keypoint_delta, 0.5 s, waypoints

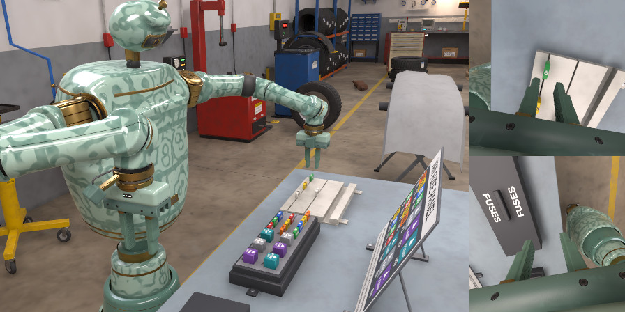R -180 397 679, -1 100 1, -92 -1 39, 40. L 269 531 1441, 0 100 0, 90 0 -44, 22. Base. Camera 618, -1 32 95, 100 3 0

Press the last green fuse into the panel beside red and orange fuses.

R500500500 L502520510500499501500499501 B500500500
